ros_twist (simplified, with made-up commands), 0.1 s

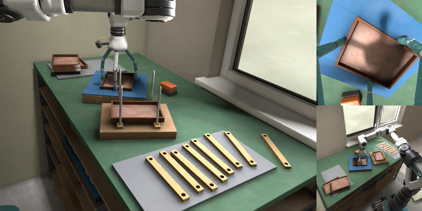R 377 -500 858, 4 -1 -100, 99 -13 4, 144, tips 0 -71 200, 69 42 199, -70 43 199. Base. Camera -722 -491 1290, 88 -16 -44, -14 -99 8

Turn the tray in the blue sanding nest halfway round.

twist: {linear: {x: 0.000, y: 0.000, z: 0.000}, angular: {x: 0.00, y: 0.00, z: 0.00}}
gripper: {position: 0.150}
thumb: {thumb_x: 0.000, thumb_y: -0.013, thumb_z: 0.000}
index: {index_x: 0.012, index_y: 0.007, index_z: -0.001}
middle: {middle_x: -0.012, middle_y: 0.003, middle_z: -0.001}
cmd_vel: {linear: {x: 0.000, y: 0.000}, angular: {z: 0.00}}
